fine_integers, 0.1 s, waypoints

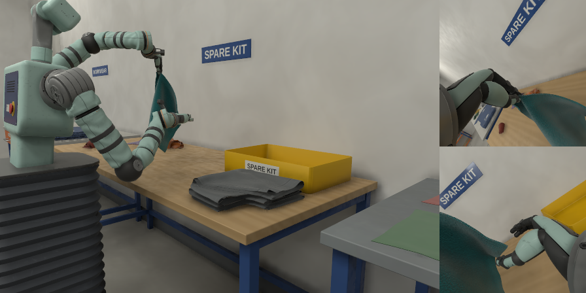R 584 -38 243, 45 88 -12, 89 -46 0, 58, tips 13 4 105, 18 74 105, 4 74 105. L 552 78 453, 32 27 -91, -69 -59 -42, 0, tips 13 -36 104, 18 -41 105, 4 -40 106. Base. Camera -262 -1256 349, 66 74 -16, 75 -67 0
58404,-3754,24258,-16564,-10089,-14682,5768,1270,399,10454,1793,7419,10502,368,7435,10479,55238,7786,45291,-24819,11500,-2579,0,1302,-3574,10417,1825,-4108,10518,406,-4008,10614,0,0,0

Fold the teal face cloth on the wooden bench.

59272,-1996,24088,-16626,-9939,-14885,5858,1263,324,10369,1806,7400,10502,367,7438,10475,55311,7790,45315,-24793,11592,-2590,0,1687,-6398,8887,1522,-2257,9566,422,-2867,9938,-21,-10,0
